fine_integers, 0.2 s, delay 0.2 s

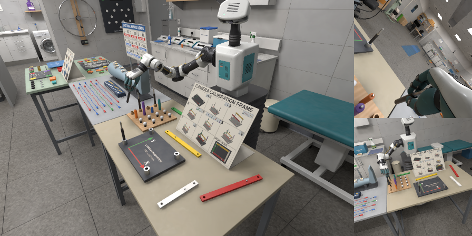R 534 -376 997, 35 -11 -93, 91 28 31, 4, tips 17 40 124, 22 59 123, 4 59 122, -10 40 66, -21 39 60. Base. Camera 956 742 1466, -49 -71 -52, -81 59 -4
53360,-37593,99709,16869,22078,1772,372,1730,4021,12359,2221,5864,12304,381,5921,12167,-977,4026,6594,-2148,3906,5958,0,0,0

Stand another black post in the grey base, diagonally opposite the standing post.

53439,-37635,99658,16859,22092,1767,0,1732,5460,11795,2115,5168,12033,463,5173,11761,-1032,4000,6525,-2061,3933,5878,-429,56,295
